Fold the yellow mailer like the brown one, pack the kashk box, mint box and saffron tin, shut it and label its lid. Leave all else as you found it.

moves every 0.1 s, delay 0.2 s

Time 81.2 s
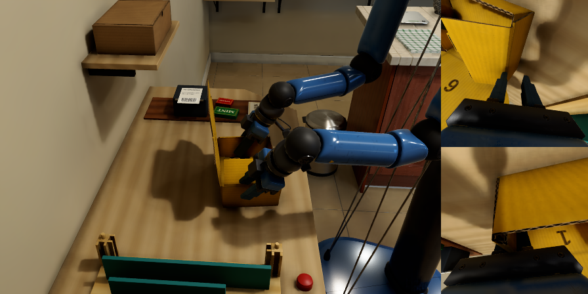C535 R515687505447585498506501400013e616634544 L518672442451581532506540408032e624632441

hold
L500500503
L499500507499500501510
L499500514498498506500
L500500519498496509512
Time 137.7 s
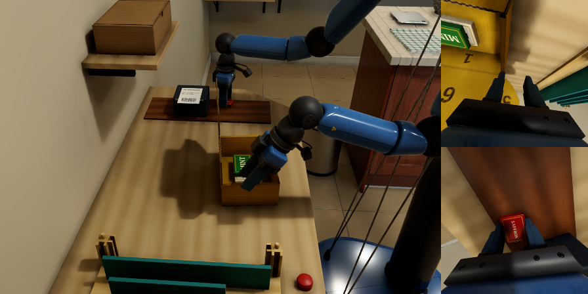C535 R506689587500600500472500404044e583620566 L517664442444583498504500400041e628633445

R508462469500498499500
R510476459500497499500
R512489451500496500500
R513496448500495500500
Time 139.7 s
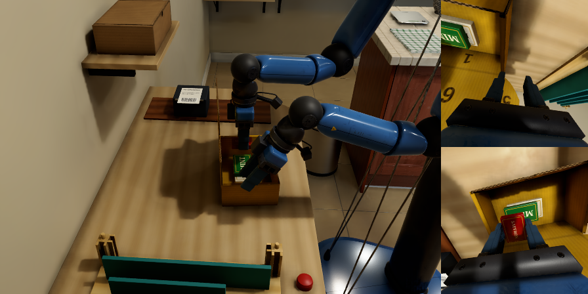C535 R519668487501600501501501400044e587620527 L517664441444583498504500400041e628633445

hold
hold
hold
hold
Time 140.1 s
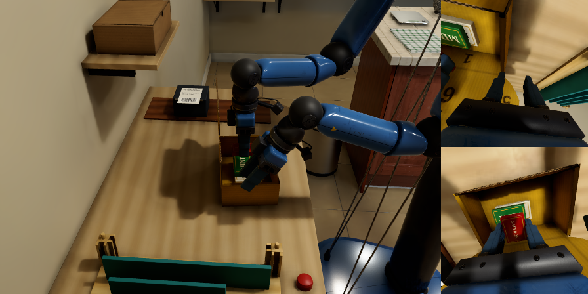C535 R518668481501600500502500400044e585618524 L517664441444583498504500400041e628633445

hold
R501500500
hold
hold
hold
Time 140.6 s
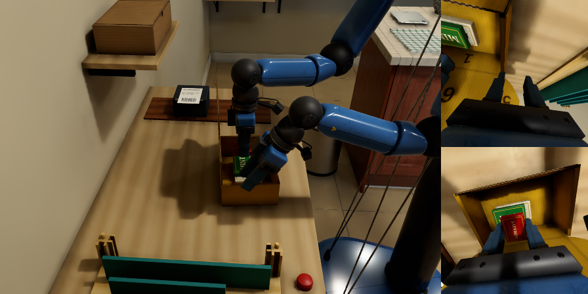C535 R519668481501600500502500400044e586618524 L517664441444583498504500400041e628633445

R500515500500499500500
R500531500
R501530501500499500500
R500521501
R500511500
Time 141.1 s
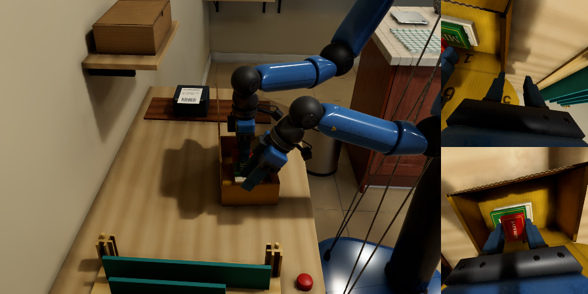C535 R519675481501600500503500400044e586618524 L517664442444583498504500400041e628633445

hold
hold
hold
R500500500500499500515
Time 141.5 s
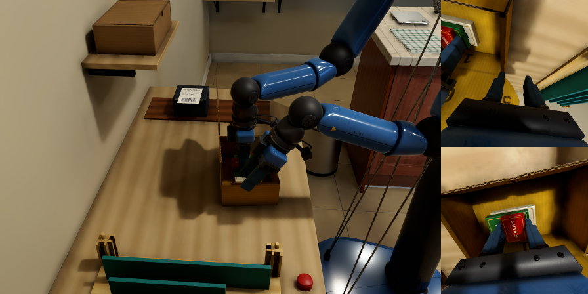C535 R519681481501600500504500400044e586618524 L517664442444583498504500400041e628633445

hold
hold
hold
hold
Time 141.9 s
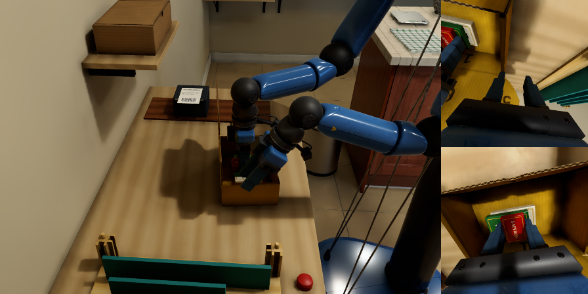C535 R519681481501600500505500400044e586618524 L517664442444583498504500400041e628633445

hold
R500496501 L500500502
R500478502 L499500510
R501462505500501500500 L498499518
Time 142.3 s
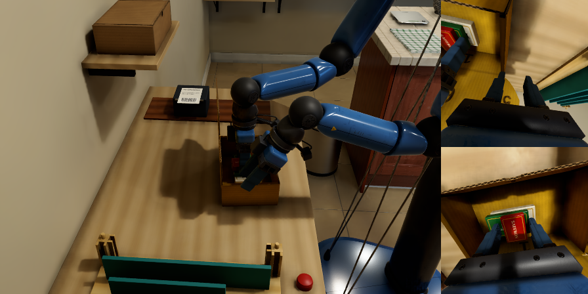C535 R519681481501600500505500400059e586618524 L517664442444583498504500400041e628633445

R501465513498505497500 L498499519500499500500
R502476521495510494500 L499500515
R502486525493513492500 L500500508
R502492525493514492500
